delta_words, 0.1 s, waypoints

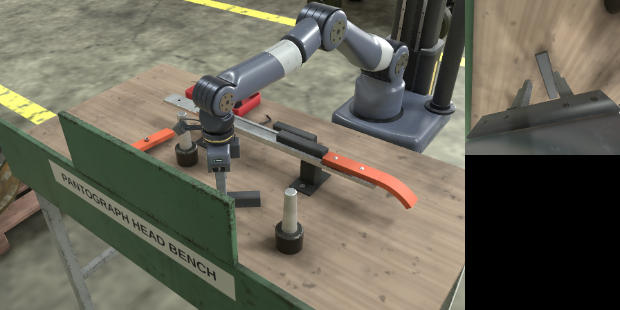R -58 672 817, 0 100 1, 0 -1 100, 47. Base. Camera 744, -3 59 81, 100 5 0

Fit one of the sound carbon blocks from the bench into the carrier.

R right 5 down 8 away 3 tipaway 0 B500500500
